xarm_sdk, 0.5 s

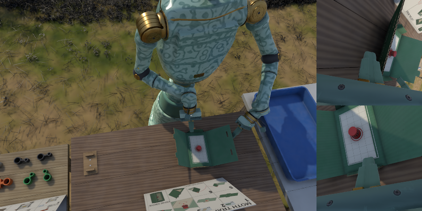R 357 -86 862, 58 1 -82, -24 -95 -19, 0. L 458 119 868, 32 -65 -69, -7 -74 67, 0. Base. Camera 723 -454 1972, -44 19 -88, 30 95 5
right.set_servo_cartesian([357.3, -85.9, 861.6, -167.0, -33.0, -21.5])
right.set_gripper_position(0)
left.set_servo_cartesian([457.6, 118.9, 868.1, 135.8, -16.2, 9.8])
left.set_gripper_position(0)
base.move(0.0, 0.0, 0.0)

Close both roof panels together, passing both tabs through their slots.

right.set_servo_cartesian([314.1, -135.7, 871.8, -142.3, -39.3, -40.6])
right.set_gripper_position(232)
left.set_servo_cartesian([495.7, 110.5, 865.2, 135.9, -16.3, 9.8])
base.move(0.0, -0.1, 0.0)
